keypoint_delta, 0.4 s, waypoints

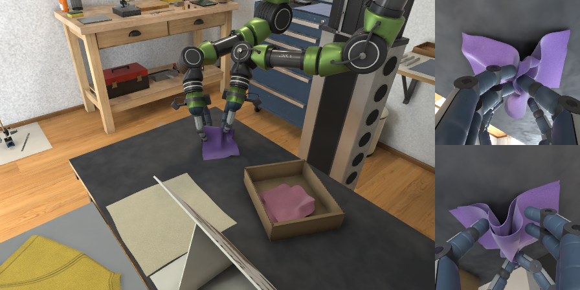R -34 565 879, 25 97 2, 8 -4 100, 43, tips 0 -31 146, 12 29 147, -12 29 147. L 37 551 893, -22 97 8, -7 6 -100, 0, tips 0 20 143, 12 2 144, -12 5 144. Base. Camera 617, 1 58 82, 100 -1 0

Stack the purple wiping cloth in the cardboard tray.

R500500500501499517499501483t500510500i500490500m500492500 Lt500484494i500510495m500510494 B500500500
